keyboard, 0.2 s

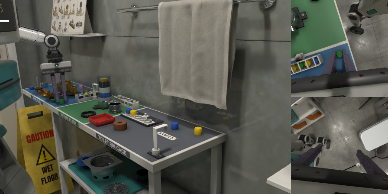R -256 39 372, 0 100 0, 1 0 -100, 128. L -395 327 1245, 9 98 -18, -89 0 -46, 23. Base. Camera 352, -1 26 97, 100 4 0

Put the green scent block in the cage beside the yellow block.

L> d2 r20 w1 x4
